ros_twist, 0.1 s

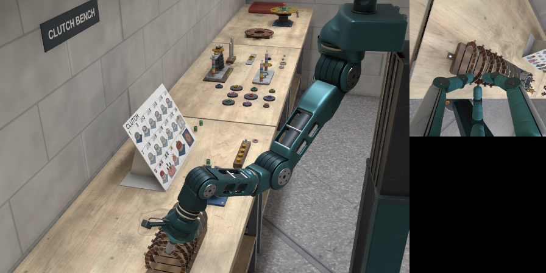R 513 331 1018, 28 -45 -85, -29 -88 37, 22, tips 0 -19 152, 17 10 153, -17 10 153. Base. Camera 274 1362 1905, 13 -87 -47, -99 -13 -2

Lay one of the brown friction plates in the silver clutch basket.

twist: {linear: {x: 0.000, y: 0.000, z: 0.000}, angular: {x: 0.00, y: 0.00, z: 0.00}}
gripper: {position: 0.023}
thumb: {thumb_x: 0.000, thumb_y: 0.000, thumb_z: 0.000}
index: {index_x: 0.000, index_y: 0.000, index_z: 0.000}
middle: {middle_x: 0.000, middle_y: 0.000, middle_z: 0.000}
cmd_vel: {linear: {x: 0.000, y: 0.000}, angular: {z: 0.00}}
